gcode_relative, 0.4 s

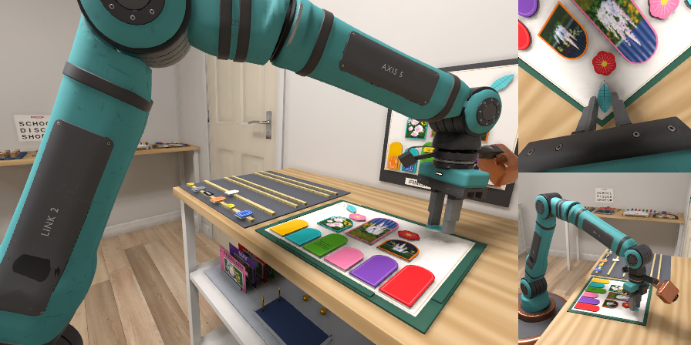R 440 -679 35, 0 0 -100, 92 38 0, 25. Base. Camera -111 -457 249, 93 29 -23, 30 -95 1

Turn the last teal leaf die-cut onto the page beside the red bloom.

G91 G1 X0.1 Y0.1 Z-16.3 A0.0 B0.0 C0.0 S20.0
